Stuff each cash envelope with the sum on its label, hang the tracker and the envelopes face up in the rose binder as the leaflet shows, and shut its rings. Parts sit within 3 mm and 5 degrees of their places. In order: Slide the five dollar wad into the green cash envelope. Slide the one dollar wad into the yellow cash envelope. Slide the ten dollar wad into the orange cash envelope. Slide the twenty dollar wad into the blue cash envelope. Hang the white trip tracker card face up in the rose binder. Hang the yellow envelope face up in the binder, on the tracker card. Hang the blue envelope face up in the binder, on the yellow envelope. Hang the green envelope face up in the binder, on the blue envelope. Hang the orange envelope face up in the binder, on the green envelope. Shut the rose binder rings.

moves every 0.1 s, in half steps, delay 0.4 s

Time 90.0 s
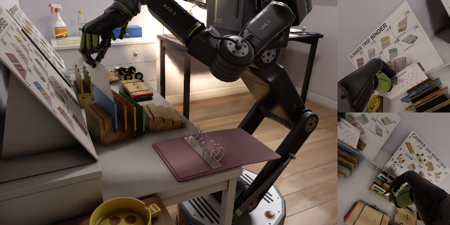C524 R452542520500600500408501461012t515534624i523560626m506561625r490540566l479539559e473493607 L455544432493600495586508550000t516454622i520443625m503443626r490460566l478461559e540537416

L557524456518506469500e537470463
L552528460518506469500e535466467
L547536465517506470500e529468473
L545542468517506470500e522478480
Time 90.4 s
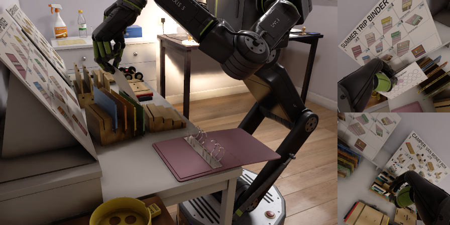C524 R452542520500600500408500461012t515534624i523560626m506561625r490540566l479539559e473493607 L469546421516598508588482544000t516454622i520443625m503443626r490460566l478461559e546533409

L541548472518506471500e513488489
L537552475518506471500e505492496
L536558477517506470500e496500503
L534566480517506470500
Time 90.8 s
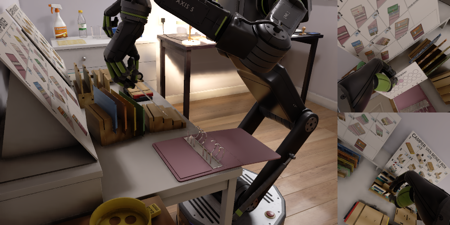C524 R452542519500600501408500461012t515534624i523560626m506561625r490540566l479539559e473493607 L481554413539590519583456536000t516454622i520443625m503443626r490460566l478461559e553527403

L529572484515506474500
L526570487512506479500
L518556492507504488500
L509536496
